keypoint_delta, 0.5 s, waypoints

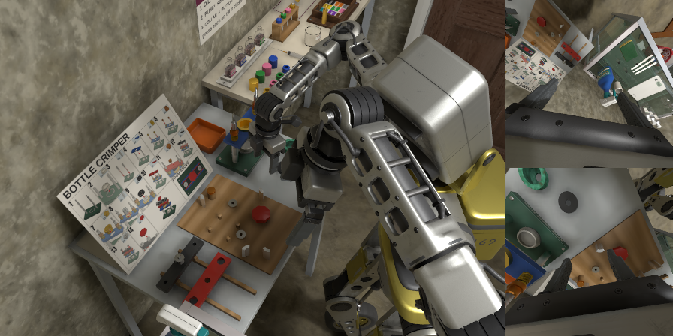R 33 1033 864, -3 100 -2, 57 0 -82, 66. L 59 603 415, -29 96 0, 3 1 -100, 110. Base. Camera 1953, 0 78 63, 100 0 0

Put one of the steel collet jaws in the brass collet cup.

R487534460515501509499500498 L500500500 B500500500
